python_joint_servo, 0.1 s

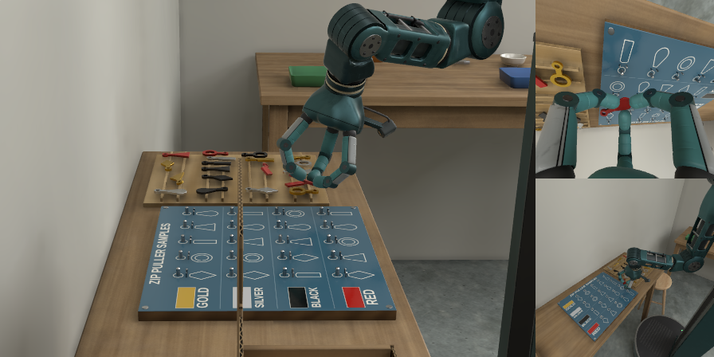R joints -39 -6 107 -25 -112 -36, 346 150 864, 33 21 -92, 25 92 30, 17, tips 0 -17 136, 14 8 137, -15 8 137. Torso joints 787. Base. Camera 461 1393 1302, -4 -94 -33, -100 4 2
arm.servo_j([-0.675, -0.097, 1.874, -0.438, -1.954, -0.625])
arm.gripper.move(0.017)
arm.move_thumb(0.000, -0.017, 0.136)
arm.move_index(0.014, 0.008, 0.137)
arm.move_middle(-0.015, 0.008, 0.137)
torso.move(0.787)
base.move(0.000, 0.000, 0.000)

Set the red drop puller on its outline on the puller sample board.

arm.servo_j([-0.807, -0.069, 1.820, -0.558, -1.950, -0.863])
arm.gripper.move(0.002)
arm.move_thumb(0.000, -0.016, 0.135)
arm.move_index(0.012, 0.006, 0.134)
arm.move_middle(-0.012, 0.007, 0.135)
